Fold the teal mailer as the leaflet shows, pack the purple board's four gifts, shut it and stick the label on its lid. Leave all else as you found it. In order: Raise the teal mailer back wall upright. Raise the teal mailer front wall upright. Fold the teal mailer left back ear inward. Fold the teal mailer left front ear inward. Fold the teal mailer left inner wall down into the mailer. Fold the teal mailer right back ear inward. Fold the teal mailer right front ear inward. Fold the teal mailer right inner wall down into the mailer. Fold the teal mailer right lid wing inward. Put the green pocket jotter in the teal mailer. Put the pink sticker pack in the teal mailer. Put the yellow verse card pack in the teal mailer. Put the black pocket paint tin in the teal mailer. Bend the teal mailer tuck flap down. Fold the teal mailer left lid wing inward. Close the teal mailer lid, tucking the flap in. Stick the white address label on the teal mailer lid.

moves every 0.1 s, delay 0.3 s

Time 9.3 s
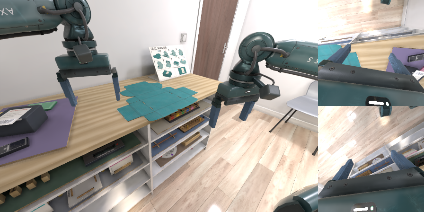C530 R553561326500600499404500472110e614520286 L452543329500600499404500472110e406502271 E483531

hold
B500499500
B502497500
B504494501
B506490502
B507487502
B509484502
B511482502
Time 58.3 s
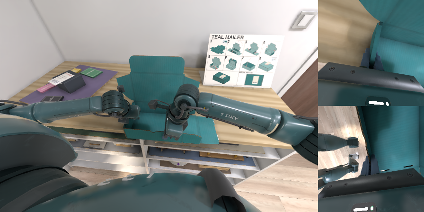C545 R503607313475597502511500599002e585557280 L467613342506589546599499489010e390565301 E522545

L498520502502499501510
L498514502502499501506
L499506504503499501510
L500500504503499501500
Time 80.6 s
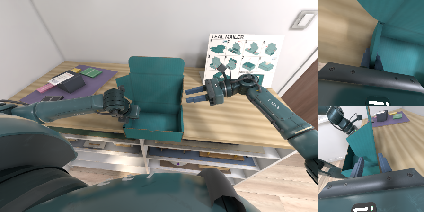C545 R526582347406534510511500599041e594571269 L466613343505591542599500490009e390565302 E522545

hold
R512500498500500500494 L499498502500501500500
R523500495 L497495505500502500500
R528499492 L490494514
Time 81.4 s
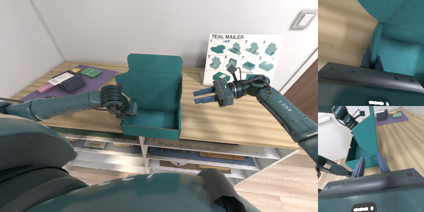C545 R537581343407535511512501599035e600570264 L461612348505591542599500488009e387561300 E522545

R521496481481522486500 L476499528
R518495479480523486500 L476500528
R516496478480523486500 L477500528
R514495476480523486500 L476500529500499500500
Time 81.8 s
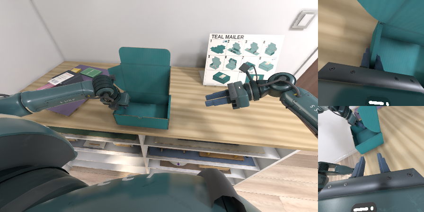C545 R547580336421556525542520589035e614563253 L451611361505591542599500488009e384556298 E522545

R512495475480523486500 L476501528
R510495475480523486500 L476503527
R509495476481522487500 L478504526
R506497485488514492500 L487505516
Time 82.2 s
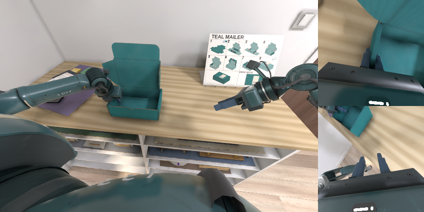C545 R552579327442576529570529565035e620553248 L442611372505591542599500488009e384555298 E522545

L496505505500500501517
hold
hold
R499500500
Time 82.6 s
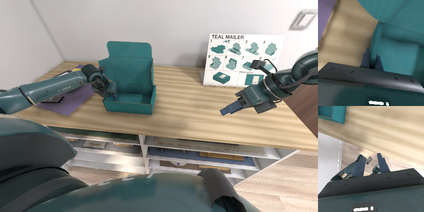C545 R556577319461589523588528539035e621544248 L435613381505591542599500488012e385556299 E522545

L500498499
L500486496
L499472493
L498463491
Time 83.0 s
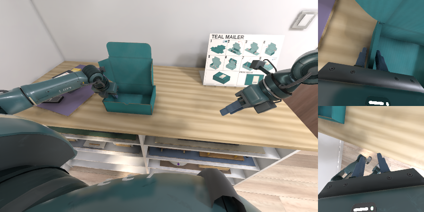C545 R555577319461589523588528539035e621544248 L435613381505591542599500488026e385557300 E522545

L494460491500500500534
L484462491498500500500
L474468491495500500500
L465477492494500500500
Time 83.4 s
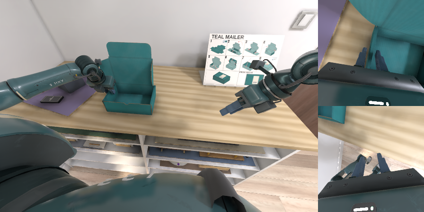C545 R555577319461589523588528539035e621544248 L434600378505591542599500488026e383552298 E522545

L460484494494500501500
L457489496495500501500
L458492497495500501500
L474496498
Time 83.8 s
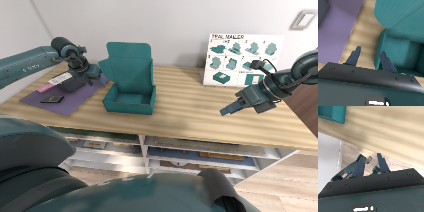C545 R555577319461589523588529539035e621544248 L421588374504593536599500488060e378542292 E522545

hold
hold
hold
L500500500
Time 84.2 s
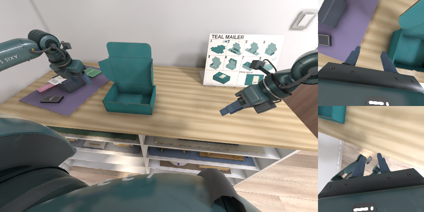C545 R555577319461589523588528539035e621544248 L408585373504595531599500488060e376536287 E522545

B499502499
B498505496
B498508493
B497512491
B496515489
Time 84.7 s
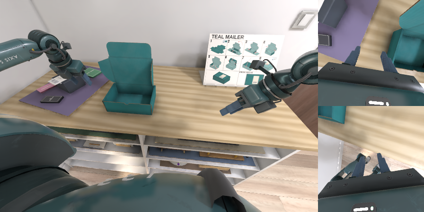C545 R555577319461589523588529539035e621544248 L408585373503595531599500488060e375535287 E522545

B495518486
B494521483
B493524481
B492526479
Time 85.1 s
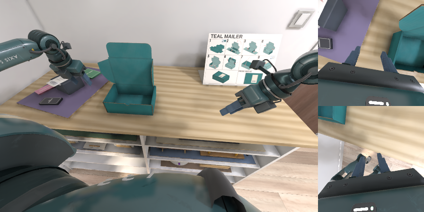C545 R555577319461589523588529539035e621544248 L408585373503595531599500488060e375535287 E522545

B492529477
B491531475
B491533474
B490535473
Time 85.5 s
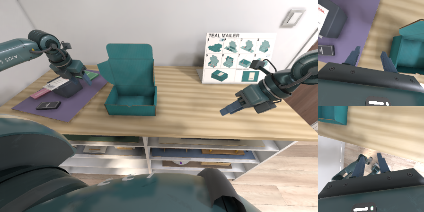C545 R555577319461589523588528539035e621544248 L408585373503595531599500488060e375536287 E522545

R500500500 B490536472
B490536471
B490538469
B489539470
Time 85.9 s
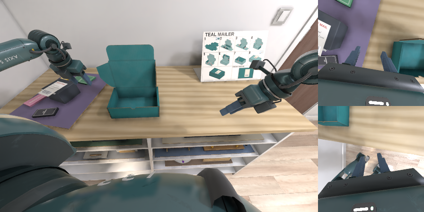C545 R555577319461589523588528539035e619544247 L408585373503595531599500488060e374536289 E522545

B489539470
B489538470
B490538469
B490538470
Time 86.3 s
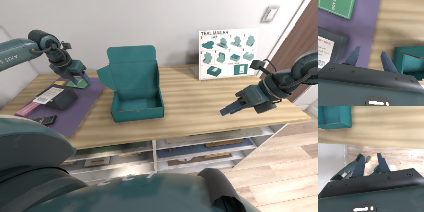C545 R555577319461589523588528539035e619544247 L408585373503595531599500488060e374536289 E522545

B490537471
B490536472
B490534473
B491532474
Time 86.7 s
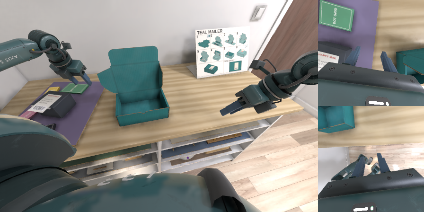C545 R555577319461589523588528539035e621544248 L408585373503595531599500488060e375536287 E522545

B492530476
B492528478
B492526480
B493523482
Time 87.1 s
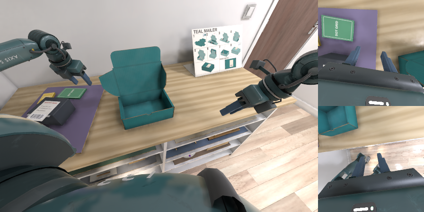C545 R555577319461589523588528539035e620544247 L408585373503595531599500488060e375536289 E522545

B494520484
B495517486
B496514489
B497511491
